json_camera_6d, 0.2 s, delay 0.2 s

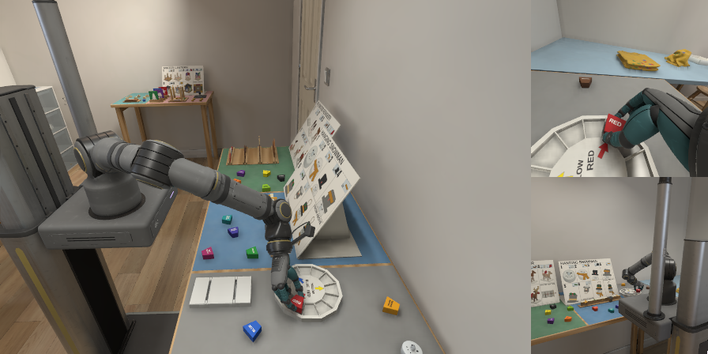R 72 295 668, 48 87 13, -52 40 -76, 17, tips 13 16 105, 13 54 105, 6 38 53. Base. Camera 1386, -2 -88 -47
{"arm": {"position": [0.072, 0.295, 0.668], "rotation": [0.708, -0.295, -0.641, -0.519, 0.399, -0.756], "gripper": 0.017, "thumb": [0.013, 0.016, 0.105], "index": [0.013, 0.054, 0.105], "middle": [0.006, 0.038, 0.053]}, "base": [0.000, 0.000, 0.000]}

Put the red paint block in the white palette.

{"arm": {"position": [0.073, 0.300, 0.671], "rotation": [0.708, -0.296, -0.641, -0.518, 0.399, -0.757], "gripper": 0.002, "thumb": [0.014, 0.032, 0.102], "index": [0.015, 0.039, 0.101], "middle": [0.006, 0.038, 0.053]}, "base": [0.000, 0.000, 0.000]}
